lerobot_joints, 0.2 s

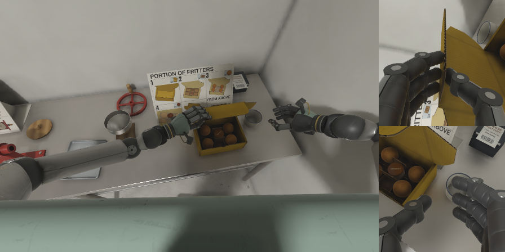R joints -15 42 27 112 -71 -11 125, 490 -368 1045, 60 45 -66, 69 -71 13, 25, tips 0 -22 145, 23 21 147, 0 21 147, -23 21 147. L joints 33 40 -81 104 13 6 51, 498 -74 1058, 46 -89 -5, -17 -3 -99, 0, tips 0 9 144, 23 -6 147, 0 -7 146, -23 -7 146. Torso joints 905. Base. Camera 121 -3 1615, 51 -1 -86, -2 -100 0
{"right_j1.pos": -14.9, "right_j2.pos": 42.1, "right_j3.pos": 26.9, "right_j4.pos": 112.0, "right_j5.pos": -71.0, "right_j6.pos": -11.1, "right_j7.pos": 125.4, "right_grip.pos": 20, "right_thumb_x.pos": 0.0, "right_thumb_y.pos": -22.0, "right_thumb_z.pos": 144.8, "right_index_x.pos": 23.0, "right_index_y.pos": 20.7, "right_index_z.pos": 147.0, "right_middle_x.pos": 0.0, "right_middle_y.pos": 20.7, "right_middle_z.pos": 147.0, "right_ring_x.pos": -23.0, "right_ring_y.pos": 20.7, "right_ring_z.pos": 147.0, "left_j1.pos": 33.0, "left_j2.pos": 40.1, "left_j3.pos": -81.1, "left_j4.pos": 104.1, "left_j5.pos": 12.7, "left_j6.pos": 6.4, "left_j7.pos": 51.2, "left_grip.pos": 0, "left_thumb_x.pos": 0.0, "left_thumb_y.pos": 9.1, "left_thumb_z.pos": 144.5, "left_index_x.pos": 23.0, "left_index_y.pos": -5.7, "left_index_z.pos": 146.7, "left_middle_x.pos": 0.0, "left_middle_y.pos": -6.6, "left_middle_z.pos": 146.1, "left_ring_x.pos": -23.0, "left_ring_y.pos": -7.3, "left_ring_z.pos": 146.1, "t1.pos": 904.7, "forward.pos": 0.0, "left.pos": 0.0, "turn_left.pos": 0.0}

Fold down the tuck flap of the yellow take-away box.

{"right_j1.pos": -7.6, "right_j2.pos": 49.7, "right_j3.pos": 17.3, "right_j4.pos": 106.2, "right_j5.pos": -70.9, "right_j6.pos": -6.5, "right_j7.pos": 125.5, "right_grip.pos": 26, "right_thumb_x.pos": 0.0, "right_thumb_y.pos": -27.0, "right_thumb_z.pos": 144.8, "right_index_x.pos": 23.0, "right_index_y.pos": 24.7, "right_index_z.pos": 146.0, "right_middle_x.pos": 0.0, "right_middle_y.pos": 24.7, "right_middle_z.pos": 146.0, "right_ring_x.pos": -23.0, "right_ring_y.pos": 24.7, "right_ring_z.pos": 146.0, "left_j1.pos": 33.1, "left_j2.pos": 40.2, "left_j3.pos": -81.1, "left_j4.pos": 103.9, "left_j5.pos": 12.6, "left_j6.pos": 6.7, "left_j7.pos": 51.2, "left_grip.pos": 0, "left_thumb_x.pos": 0.0, "left_thumb_y.pos": 8.1, "left_thumb_z.pos": 144.5, "left_index_x.pos": 23.0, "left_index_y.pos": -4.7, "left_index_z.pos": 146.7, "left_middle_x.pos": 0.0, "left_middle_y.pos": -5.6, "left_middle_z.pos": 146.1, "left_ring_x.pos": -23.0, "left_ring_y.pos": -6.3, "left_ring_z.pos": 146.1, "t1.pos": 905.2, "forward.pos": 0.1, "left.pos": 0.0, "turn_left.pos": 0.0}
